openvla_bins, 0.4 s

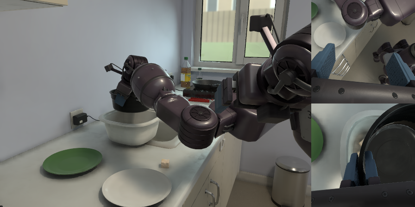R -138 -12 995, -41 71 57, 31 -48 82, 11. L 163 0 437, -7 29 95, 100 8 4, 94. Camera 430, 0 -97 -25

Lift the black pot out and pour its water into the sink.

132 127 128 128 128 128 0 128 128 128 128 128 128 255
